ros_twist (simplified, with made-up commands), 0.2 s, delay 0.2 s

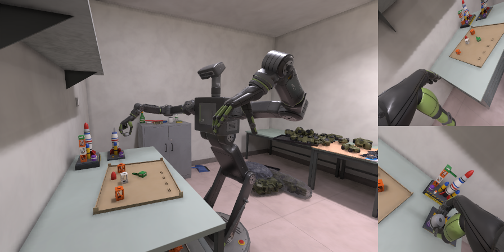R 481 -496 205, 0 1 -100, 98 -22 0, 29, tips 15 24 124, 24 68 126, 6 67 125, -10 42 56, -22 42 51. L 442 500 365, 1 -1 -100, -76 65 -1, 96, tips 15 12 123, 21 -106 124, 4 -106 125, -13 -107 122, -28 -104 102. Base. Camera 873 838 459, -59 -79 -15, -80 60 0

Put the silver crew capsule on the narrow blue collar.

right_twist: {linear: {x: 0.057, y: -0.189, z: 0.109}, angular: {x: 0.02, y: -0.04, z: -0.70}}
right_gripper: {position: 0.014}
right_thumb: {thumb_x: 0.000, thumb_y: 0.000, thumb_z: 0.000}
right_index: {index_x: 0.000, index_y: 0.000, index_z: 0.000}
right_middle: {middle_x: 0.000, middle_y: 0.000, middle_z: 0.000}
right_ring: {ring_x: 0.000, ring_y: 0.000, ring_z: 0.000}
right_little: {little_x: 0.000, little_y: 0.000, little_z: 0.000}
left_twist: {linear: {x: 0.000, y: 0.000, z: 0.000}, angular: {x: 0.00, y: 0.00, z: 0.00}}
left_gripper: {position: 0.096}
left_thumb: {thumb_x: 0.000, thumb_y: 0.000, thumb_z: 0.000}
left_index: {index_x: 0.000, index_y: 0.000, index_z: 0.000}
left_middle: {middle_x: 0.000, middle_y: 0.000, middle_z: 0.000}
left_ring: {ring_x: 0.000, ring_y: 0.000, ring_z: 0.000}
left_little: {little_x: 0.000, little_y: 0.000, little_z: 0.000}
cmd_vel: {linear: {x: 0.000, y: 0.000}, angular: {z: 0.00}}
